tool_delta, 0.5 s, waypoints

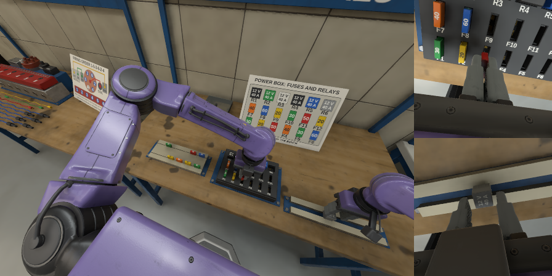R 442 556 120, 0 100 1, 94 1 -35, 38. L 141 531 250, -1 100 0, 95 1 -32, 8. Base. Head 22 51. Camera 623, 0 78 63, 100 0 0

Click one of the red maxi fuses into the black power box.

R500499502499500499500 L500503509499500502492 B500500500
